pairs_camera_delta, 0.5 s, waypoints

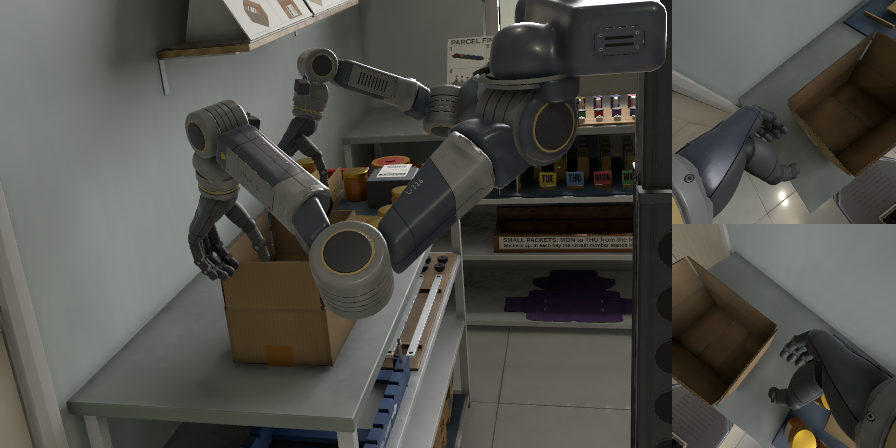R -54 -69 1568, 42 91 3, -89 40 20, 51, tips 15 14 124, 21 80 125, 4 80 125, -13 80 122, -27 83 109. L -139 54 1252, 51 78 35, 78 -26 -56, 51, tips 15 -14 125, 21 -80 125, 4 -80 125, -12 -80 121, -27 -82 109. Base. Camera 668, -11 -94 -33

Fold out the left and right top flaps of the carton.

R: position x=-3 y=+7 z=-18 rotation rx=+5.2 ry=-30.7 rz=+8.4 grip=+1 thumb thumb_x=+0 thumb_y=-1 thumb_z=+0 index index_x=+0 index_y=+1 index_z=+0 middle middle_x=+0 middle_y=+1 middle_z=+0 ring ring_x=+0 ring_y=+0 ring_z=+0 little little_x=+0 little_y=-1 little_z=+0 | L: position x=+12 y=-8 z=+15 rotation rx=+5.6 ry=+17.0 rz=+27.1 grip=-1 thumb thumb_x=+0 thumb_y=+0 thumb_z=+0 index index_x=+0 index_y=-1 index_z=+0 middle middle_x=+0 middle_y=+0 middle_z=+0 ring ring_x=+0 ring_y=+0 ring_z=+0 little little_x=+0 little_y=-1 little_z=+0 | base forward=+0 left=+0 turn_left=+0.0
